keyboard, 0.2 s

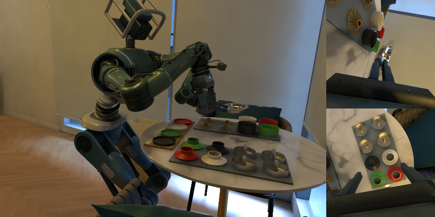R 183 214 928, 31 94 -14, -42 0 -91, 110. L 293 270 1162, 94 28 19, 27 -96 6, 10. Base. Camera 1159, 1 24 97, 100 -4 0

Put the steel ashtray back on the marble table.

L> a13 f4 s17 e2 j1 x10
